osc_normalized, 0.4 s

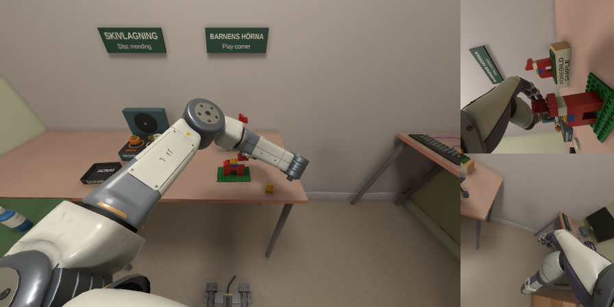R 399 -381 323, 0 0 -100, 100 0 0, 96, tips 15 -12 123, 21 106 124, 4 106 125, -13 107 122, -28 104 102. L 630 178 145, -7 91 -40, -96 -17 -23, 24, tips 7 -27 123, 23 -65 125, 4 -69 126, -11 -43 55, -22 -42 51. Base. Head 23 39. Camera 127 33 555, 71 31 -63, 40 -92 0

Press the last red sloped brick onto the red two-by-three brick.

[0.000, 0.000, 0.000, 0.000, 0.000, 0.000, -1.00, 0.000, 0.000, 0.000, 0.000, 0.000, 0.000, 0.000, 0.000, 0.000, 0.000, 0.000, 0.000, 0.000, 0.000, 0.000, -0.007, -0.020, -0.026, 0.168, -0.136, -0.296, 0.84, 0.025, 0.004, 0.002, 0.000, 0.000, 0.000, 0.004, 0.008, 0.001, 0.000, 0.000, 0.000, 0.000, 0.000, 0.000, 0.000, 0.000, 0.000, 0.000, 0.000]
